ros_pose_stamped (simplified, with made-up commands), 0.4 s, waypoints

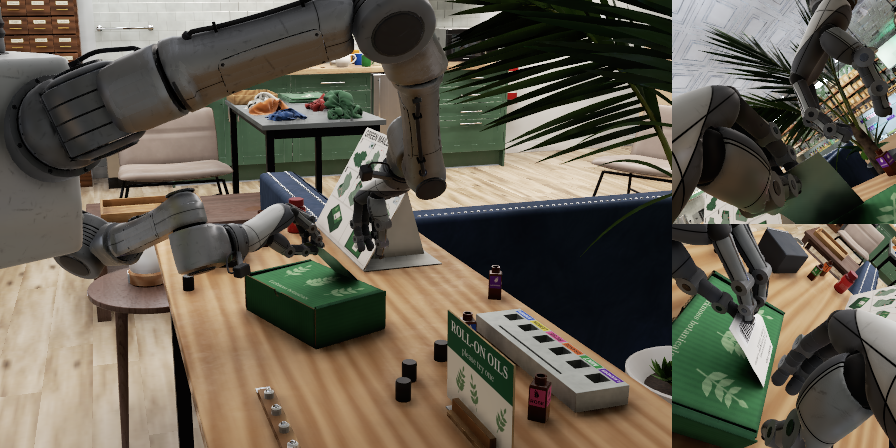R 617 -226 160, 0 0 -100, 32 95 0, 33, tips 15 26 134, 25 75 135, 6 75 135, -12 76 131. L 567 -127 153, 81 -13 -57, -56 9 -82, 0, tips 18 -44 133, 25 -56 135, 6 -56 135, -11 -50 131. Base. Camera -408 -1157 571, 68 68 -26, 70 -71 -1
right_pose: {position: {x: 0.6174, y: -0.2264, z: 0.1596}, orientation: {x: 0.165, y: 0.986, z: 0.002, w: 0.000}}
right_gripper: {position: 0.0326}
right_thumb: {thumb_x: 0.0146, thumb_y: 0.0262, thumb_z: 0.1341}
right_index: {index_x: 0.0247, index_y: 0.0750, index_z: 0.1352}
right_middle: {middle_x: 0.0065, middle_y: 0.0750, middle_z: 0.1349}
right_ring: {ring_x: -0.0117, ring_y: 0.0755, ring_z: 0.1315}
left_pose: {position: {x: 0.5673, y: -0.1272, z: 0.1527}, orientation: {x: -0.575, y: 0.675, z: -0.351, w: 0.301}}
left_gripper: {position: 0.0000}
left_thumb: {thumb_x: 0.0175, thumb_y: -0.0439, thumb_z: 0.1332}
left_index: {index_x: 0.0246, index_y: -0.0557, index_z: 0.1348}
left_middle: {middle_x: 0.0060, middle_y: -0.0563, middle_z: 0.1351}
left_ring: {ring_x: -0.0112, ring_y: -0.0498, ring_z: 0.1307}
base: {forward: 0.0000, left: 0.0000, turn_left: 0.000}

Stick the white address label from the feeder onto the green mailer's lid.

right_pose: {position: {x: 0.6151, y: -0.2048, z: 0.1497}, orientation: {x: 0.165, y: 0.986, z: 0.002, w: 0.000}}
right_gripper: {position: 0.0328}
right_thumb: {thumb_x: 0.0143, thumb_y: 0.0258, thumb_z: 0.1341}
right_index: {index_x: 0.0251, index_y: 0.0749, index_z: 0.1353}
right_middle: {middle_x: 0.0057, middle_y: 0.0751, middle_z: 0.1354}
left_pose: {position: {x: 0.5510, y: -0.1250, z: 0.1293}, orientation: {x: -0.574, y: 0.676, z: -0.350, w: 0.301}}
left_thumb: {thumb_x: 0.0115, thumb_y: -0.0561, thumb_z: 0.1283}
left_index: {index_x: 0.0226, index_y: -0.0474, index_z: 0.1308}
left_middle: {middle_x: 0.0063, middle_y: -0.0523, middle_z: 0.1327}
left_ring: {ring_x: -0.0112, ring_y: -0.0497, ring_z: 0.1307}
base: {forward: 0.0000, left: 0.0001, turn_left: 0.000}
